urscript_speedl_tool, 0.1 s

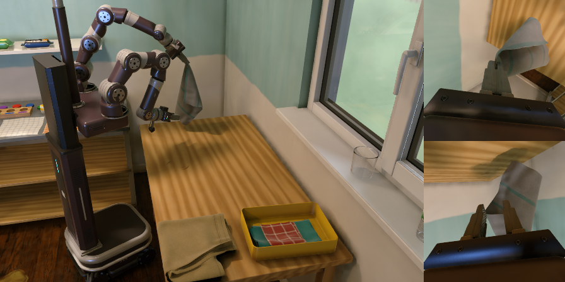R -193 896 1879, 61 40 68, -75 2 66, 33. L -133 634 2026, 59 77 26, -74 64 -23, 3. Base. Camera 1074, 1 49 87, 100 -1 0

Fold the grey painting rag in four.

speedl(in_tool([0.000, 0.000, 0.000, 0.00, 0.00, 0.00]), a=5) # right
rq_move(165) # right
speedl(in_tool([0.000, 0.000, 0.000, 0.00, 0.00, 0.00]), a=5) # left
rq_move(243) # left
set_base([0.000, 0.000, 0.00])
